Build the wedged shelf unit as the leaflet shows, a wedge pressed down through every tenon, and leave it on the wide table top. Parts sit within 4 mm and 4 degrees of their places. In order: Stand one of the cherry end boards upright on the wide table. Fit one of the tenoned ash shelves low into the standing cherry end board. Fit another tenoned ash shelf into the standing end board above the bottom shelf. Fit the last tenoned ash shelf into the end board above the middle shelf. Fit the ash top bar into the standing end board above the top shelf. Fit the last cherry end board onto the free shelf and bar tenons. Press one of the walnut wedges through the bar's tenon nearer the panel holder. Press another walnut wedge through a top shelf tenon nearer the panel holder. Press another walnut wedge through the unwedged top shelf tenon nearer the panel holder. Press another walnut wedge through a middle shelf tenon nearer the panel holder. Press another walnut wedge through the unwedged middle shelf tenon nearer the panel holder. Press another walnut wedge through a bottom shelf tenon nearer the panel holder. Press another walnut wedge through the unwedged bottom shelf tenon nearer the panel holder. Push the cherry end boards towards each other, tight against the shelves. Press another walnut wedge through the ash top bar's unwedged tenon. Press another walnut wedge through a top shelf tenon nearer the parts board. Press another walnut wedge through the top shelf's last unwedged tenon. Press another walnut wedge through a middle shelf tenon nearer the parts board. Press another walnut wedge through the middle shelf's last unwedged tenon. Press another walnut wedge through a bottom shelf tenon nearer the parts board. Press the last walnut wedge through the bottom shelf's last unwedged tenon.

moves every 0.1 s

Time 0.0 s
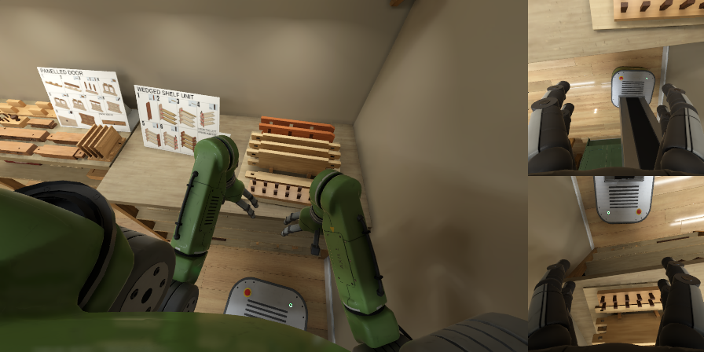C557 R534647297500600500403500525126t518426647i518574647m482574647r482426647e553612228 L475646320500600500597500476126t518574647i518426647m482426647r482574647e454612252 E514557

R500500499
R500500499 L500500499 E490497
E465491
E433482
E406475
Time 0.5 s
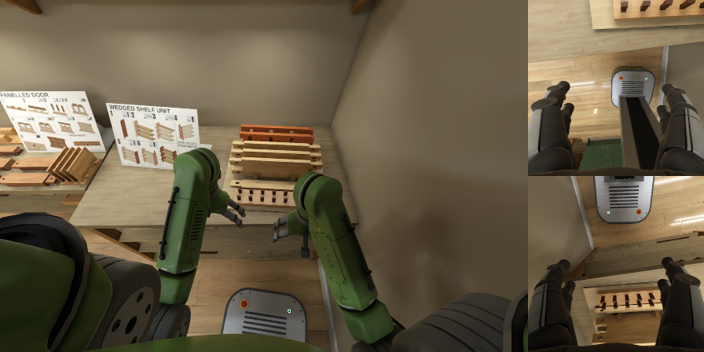C554 R523647301500600500400500508126t518426647i518574647m482574647r482426647e553612236 L461647314500600500600500492126t518574647i518426647m482426647r482574647e452612243 E505554

E396472
E407475
E437483
hold
hold
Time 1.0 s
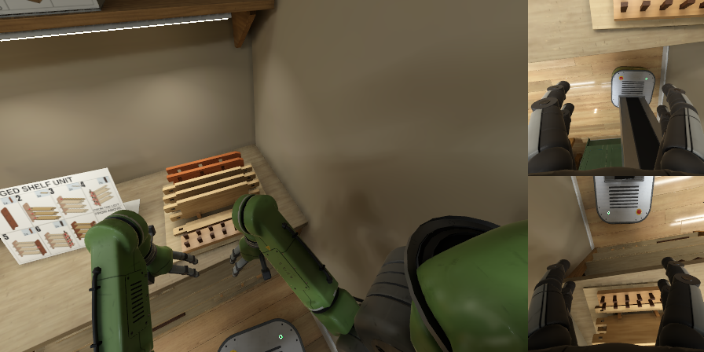C548 R496649303500600500405500470126t518426647i518574647m482574647r482426647e548614254 L433649291500600500595500530126t518574647i518426647m482426647r482574647e451614222 E482548

hold
hold
hold
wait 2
B501502505
B502507514
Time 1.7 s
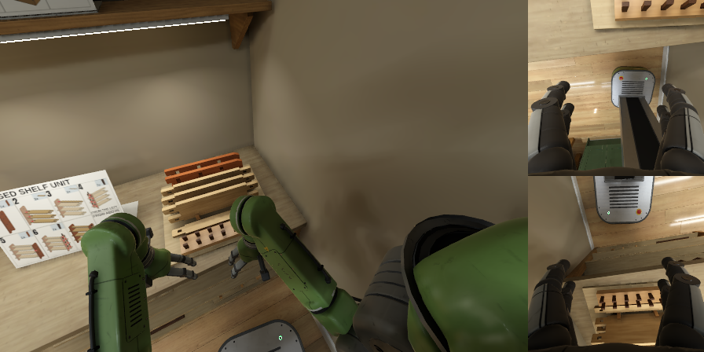C548 R495649303500600500405500469126t518426647i518574647m482574647r482426647e548614254 L432649291500600500595500531126t518574647i518426647m482426647r482574647e451614222 E482548

B503512526
B504518537
B505523548
B506527557
B507530565
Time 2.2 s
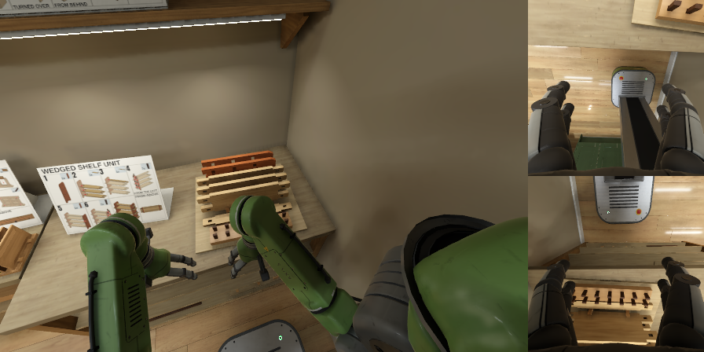C548 R495649303500600500405500469126t518426647i518574647m482574647r482426647e550614253 L432649291500600500595500531126t518574647i518426647m482426647r482574647e453614223 E482548

B507533571
B507536575
B507537577
B507537578
B507536577
